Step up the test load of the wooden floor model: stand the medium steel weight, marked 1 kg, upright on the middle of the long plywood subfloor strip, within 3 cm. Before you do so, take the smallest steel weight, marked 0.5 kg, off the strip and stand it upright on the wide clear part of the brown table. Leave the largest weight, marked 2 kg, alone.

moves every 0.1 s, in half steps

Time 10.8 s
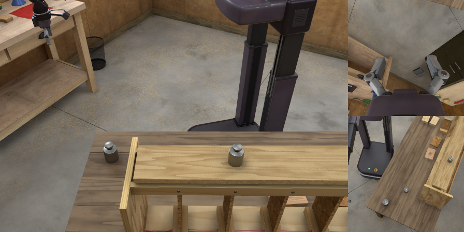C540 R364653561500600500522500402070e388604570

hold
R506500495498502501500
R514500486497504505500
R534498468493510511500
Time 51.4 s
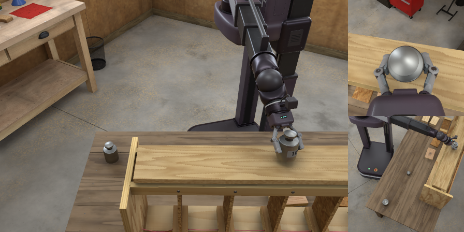C540 R572655396517553417402500480050e564628463

R524522486515494503500
R509522495515496503500
R504516499512500503500
R501510502510500503500
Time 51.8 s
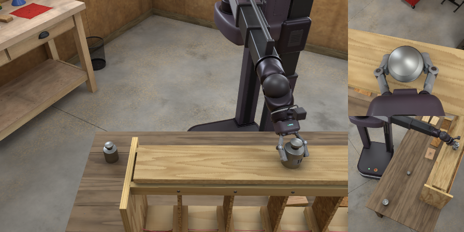C540 R574659394517562423402500478050e566629457

R501504504506500501500
R498502504503500500500
hold
hold
R498506501501500502519
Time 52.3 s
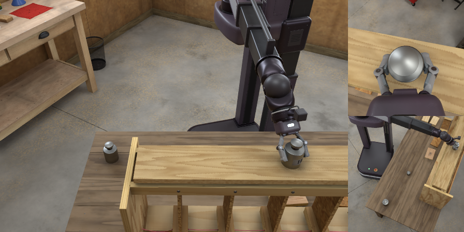C540 R574659394517563424402500478050e567628456

hold
R500504500500500500500
hold
hold
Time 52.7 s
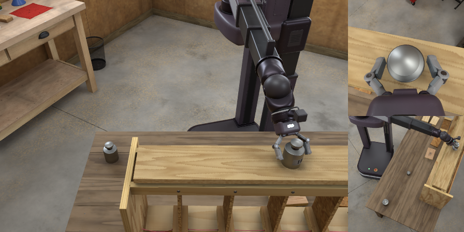C540 R574660394517564425402500478069e567629456

hold
R497500505
R495498517
R492496535497500500500
R487494558494500499500
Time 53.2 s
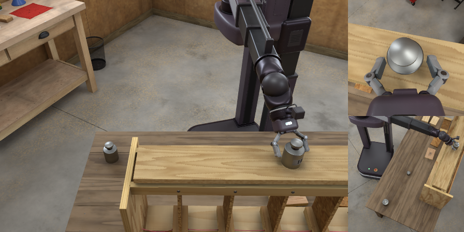C540 R574660398517563424402500478069e566629460

R483492575494500499500
R482492580494500499500
R484492574496500498500
R486492560496500498500
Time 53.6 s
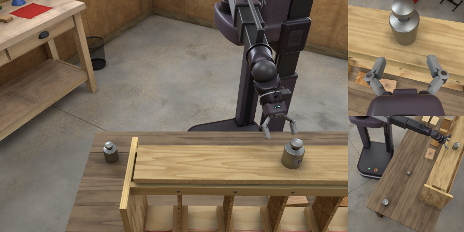C540 R570658414517559421402500478069e563629478

R489494544
R494496528
R497498515499500498500
hold
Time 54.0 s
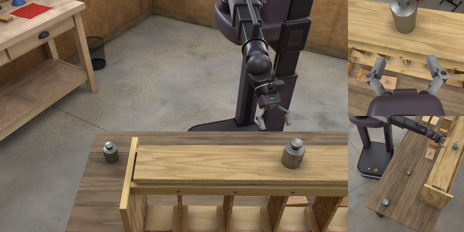C540 R568657421518558421402500478069e561629485

hold
hold
hold
hold
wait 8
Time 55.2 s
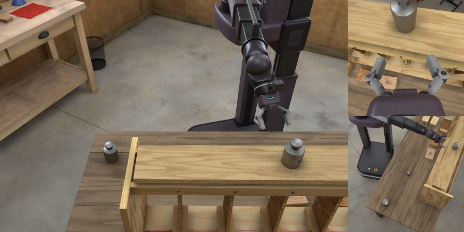C540 R568657421518558421402500478069e561629485

hold
hold
hold
hold
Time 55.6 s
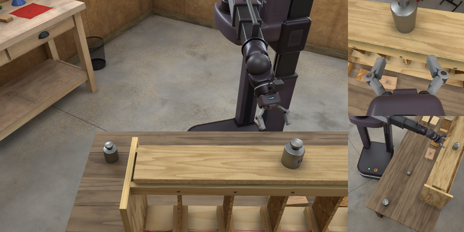C540 R568657421518558421402500478069e561629485

done
